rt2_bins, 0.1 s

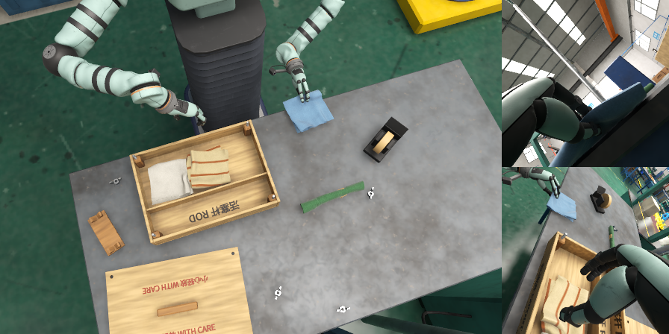R 419 -200 1063, -3 -8 -100, 42 91 -9, 50, tips 13 8 105, 17 71 105, 4 70 105. L 374 210 873, 87 0 -49, -49 0 -87, 0, tips 13 -30 105, 18 -42 105, 1 -41 107. Base. Camera 933 -185 2091, -29 11 -95, 31 95 1

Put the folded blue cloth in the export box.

0 128 128 128 128 128 128 95 128 128 128 128 128 128 128 128 128 131 128 138 128 139 128 255 128 128 128 128 128 128 128 128 128 128 128 128
